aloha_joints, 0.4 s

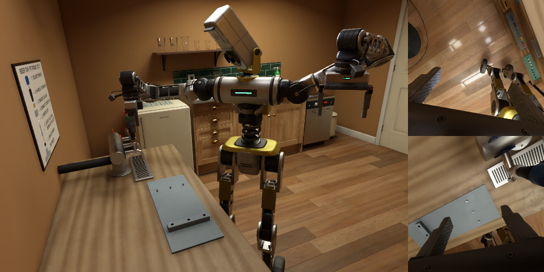R joints 42 82 -20 109 -88 113 -97, 348 -427 314, 0 0 -100, -86 -51 0, 80. L joints 1 119 19 108 124 -98 26, 331 373 423, 0 0 -100, 0 -100 0, 110. Torso joints 479. Base. Camera 1198 307 641, -85 -40 -34, -41 91 -5
[0.012, 2.068, 0.339, 1.889, 2.158, -1.709, 0.445, 1.00, 0.739, 1.430, -0.352, 1.905, -1.540, 1.970, -1.690, 0.72, 0.479, 0.000, 0.000, 0.000]

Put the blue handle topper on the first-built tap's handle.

[0.012, 2.068, 0.339, 1.889, 2.158, -1.709, 0.445, 1.00, 0.833, 1.359, -0.440, 1.856, -1.597, 1.994, -1.695, 0.72, 0.479, 0.000, 0.000, 0.000]
